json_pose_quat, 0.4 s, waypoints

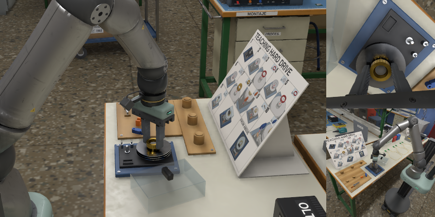R 292 -360 54, 0 0 -100, 73 68 0, 37. Camera -778 -271 712, 88 -10 -46, -11 -99 0
{"arm": {"position": [0.292, -0.360, 0.054], "rotation": [0.000, 0.399, 0.917, -0.001], "gripper": 0.037}}

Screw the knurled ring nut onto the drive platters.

{"arm": {"position": [0.292, -0.360, 0.050], "rotation": [0.000, 0.447, 0.895, -0.001], "gripper": 0.025}}
